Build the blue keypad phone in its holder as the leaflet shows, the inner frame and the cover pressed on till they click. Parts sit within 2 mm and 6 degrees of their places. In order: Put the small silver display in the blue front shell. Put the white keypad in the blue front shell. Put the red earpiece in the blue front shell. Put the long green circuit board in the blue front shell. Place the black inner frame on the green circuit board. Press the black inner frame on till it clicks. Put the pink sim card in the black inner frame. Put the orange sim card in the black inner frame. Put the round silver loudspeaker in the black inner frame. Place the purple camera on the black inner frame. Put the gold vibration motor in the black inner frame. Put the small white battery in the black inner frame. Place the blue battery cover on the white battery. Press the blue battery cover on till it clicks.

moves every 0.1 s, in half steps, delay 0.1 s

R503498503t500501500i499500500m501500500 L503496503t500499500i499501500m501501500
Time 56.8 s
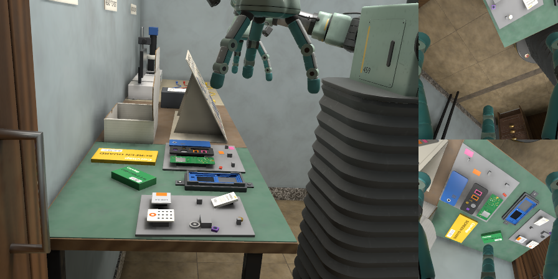C517 R526531509500600500511500401142t500418647i571541647m429541647e537484577 L522519393500600500489500599142t500582647i571459647m429459647e587473367

R510502509500504500500t500505500i496498500m504498500 L504498504500498500500t500495500i496503500m504503500
R521508519500508500500 L505498507500492500500i496503500
R539518535500518500500t500504500i496498500m504498500 L508502509500482500500t500495500i496502500m504502500
R557528550500524500500t500505501i493496502m507496502 L511504515500472500500t500495502i492504503m508504503
R569536564500532500500t500520503i474484504m526484504 L517506523500458500500t500481503i474514504m526515504
R575540569500534500500t500505501i492495502m508495502 L522510530500444500500t500496501i493504502m507504502
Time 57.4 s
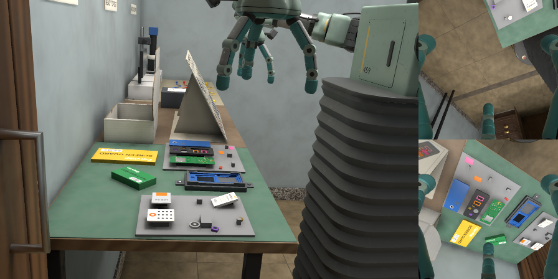C517 R531534514500600500502500400132t500426647i563537648m437537648e539488584 L523519394500600500479500598131t500574648i563463648m437463648e587474366

R569538564500532500500t500515502i479488501m521488501 L526512537500428500500t500487501i481511501m519511501
R560532553500526500500t500489497i515509496m485509496 L529516542500414500500t500511497i515492496m485491496
R542520537500518500500 L534520546500402500500
L535522548500394500500
Rt500495499 L537524549500390500500m493496498
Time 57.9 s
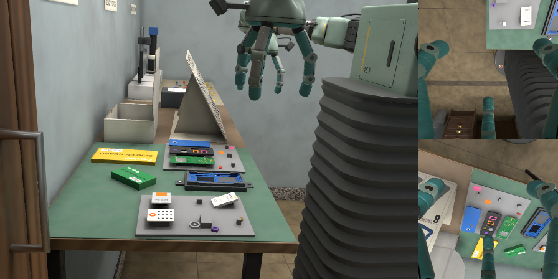C517 R543541525500600500483500401127t500427647i561535648m439535648e543495594 L528523401500600500432500573127t500574647i561465648m439465648e587479365

L536524550500390500500
R503498500 L537524552500390500500
L537522552500388500500
L539522553500388500500
L539522553500388500500
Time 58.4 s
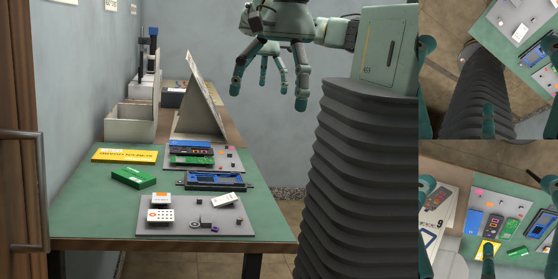C517 R544541525500600500482500402135t500424647i565538647m435538647e543495594 L535528411500600500400500507135t500576646i565463647m435462647e585486365

L537522552500388500500
L537522552501388499500e474546511
L537524552501388499500e471550514
L538524550501388499500e470556516
L538524550500388500500
